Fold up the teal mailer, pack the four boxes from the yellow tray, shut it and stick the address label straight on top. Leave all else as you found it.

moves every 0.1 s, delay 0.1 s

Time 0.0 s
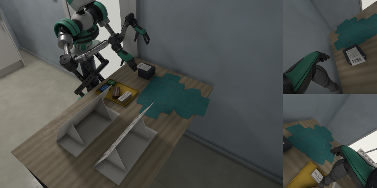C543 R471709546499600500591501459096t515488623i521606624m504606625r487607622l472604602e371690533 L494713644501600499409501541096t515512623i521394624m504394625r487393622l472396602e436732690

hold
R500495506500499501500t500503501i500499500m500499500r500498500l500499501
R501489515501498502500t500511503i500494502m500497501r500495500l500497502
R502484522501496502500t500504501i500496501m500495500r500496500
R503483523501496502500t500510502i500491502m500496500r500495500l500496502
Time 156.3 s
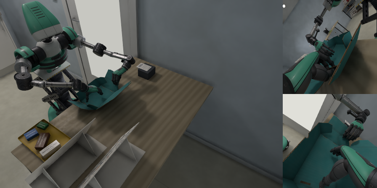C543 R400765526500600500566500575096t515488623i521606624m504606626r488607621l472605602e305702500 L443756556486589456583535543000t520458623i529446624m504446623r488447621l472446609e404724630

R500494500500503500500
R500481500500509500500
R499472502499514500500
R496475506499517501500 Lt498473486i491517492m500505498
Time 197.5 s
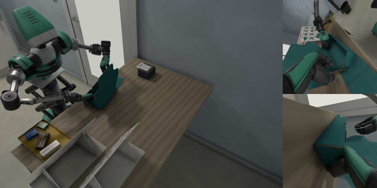C543 R407770507564571471541500591006t514536623i521556625m504557625r488558621l473558609e292715468 L428737572530595490545495589024t515473624i521434626m504434625r488433622l472431609e393736655

L513502532513497512500e506482504
L515510538514496510500e503480514
L516516542515496508500e501479520
L516517540514496507500e500481519
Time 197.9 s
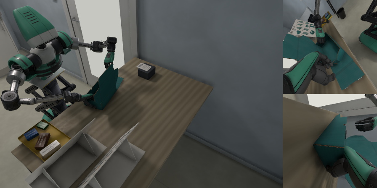C543 R407770507564571471541500591006t514536623i521556625m504557625r488558621l473558609e292714468 L434740589514598512542483589024t515473624i521434626m504434625r488433622l472431609e395728659

L510512526509497505500e500488512
L505504510
hold
hold
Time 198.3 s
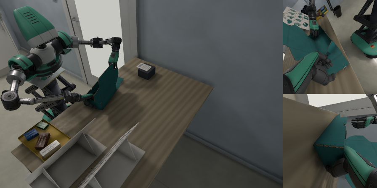C543 R407770507564571471541500591006t514536623i521556625m504557625r488558621l473558609e292715468 L436742596510597520540477589024t515473624i521434626m504434625r488433622l472431609e395725662

hold
hold
L501501498
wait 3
Lt504498500i500495500m500499501
Lt527487498i501475500m500487504r499495501l500499500
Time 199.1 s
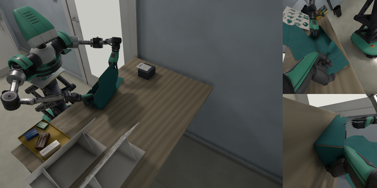C543 R407770507564571471541500591006t514536623i521556625m504557625r488558621l473558609e292715468 L436742596510597520540477589024t515473624i521434626m504434625r488433622l472431609e395725662

Lt546468486i503447490m500462504r498473502l497489499
Lt545450469i504437477m500434490r496445493l492473495
Lt521443458i504454476m500435478r496435478l489457484
Lt494452462r497456478l492464482
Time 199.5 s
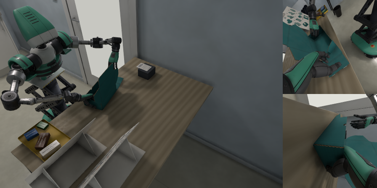C543 R407770507564571471541500591006t514536623i521556625m504557625r488558621l473558609e292715468 L436742596510597520540477589043t568434604i525373612m504380625r485391621l466411607e395725662

Lt490475479i501493493l497478485
Lt491490492i500495494m501491491r499492492l499491492
Lt494497499i500496495r500495495l499494493
L500509501m500495495r500496496
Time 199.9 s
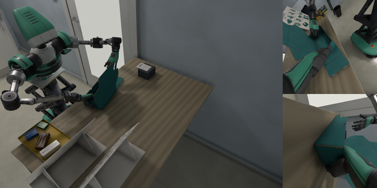C543 R407770507564571471541500591006t514536623i521556625m504557625r488558621l473558609e292715468 L436742596510597520540477589029t559398575i526358598m505349604r482357599l461380588e395725662

L500524506501498500500
L500535507t499499500l500499499
L499537505501498500500
L497531497501498500500
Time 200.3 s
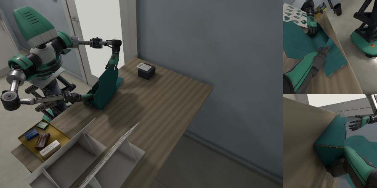C543 R407770507564571471541500591006t514536623i521556625m504557625r488558621l473558609e292715468 L436752598509597521539477589030t556396575i527357597m504346602r482355597l460377585e392729666

L495523488
L494513482t501500500
L494506483
L494501484t501500500
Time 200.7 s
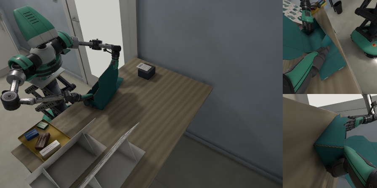C543 R407770507564571471541500591006t514536623i521556625m504557625r488558621l473558609e292715468 L434761594509597523537476590030t556396575i527357597m504346602r482355597l460377585e392732664

L495500485t499500500
L495500485i500500501m501500500
L494501485t499500500
Rt500506498 L495501487i500499499m502501501
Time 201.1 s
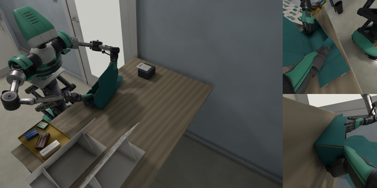C543 R407770507564571471541500591006t514536623i521556625m504557625r488558621l473558609e292715468 L431760587509597522537476590030t555396575i526358599m503346601r483356598l460377585e393733661

Lm503501502
Lm503502503
Li501498497m504502503
Li501497496m504503503
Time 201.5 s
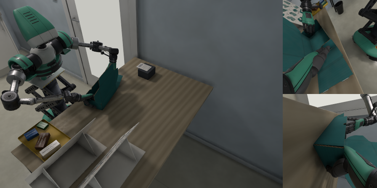C543 R407770507564571471541500591006t513536623i521556625m504557625r488558621l473558609e292715468 L431761586509597522537476590030t555396575i527359599m503344600r483356598l460377585e393733660

Rt501511497i499492498m501497499 L502499505m504504504
R501506497t502516495i499490497m501496498r500499500 L506496516m504504503r499499499
Rt501508498i500495498m500498499 L509494526500500500500i500497497m504503503
Rt500499500i500500499m499500500r500500499 L509494532498499500500m503502502r499498499
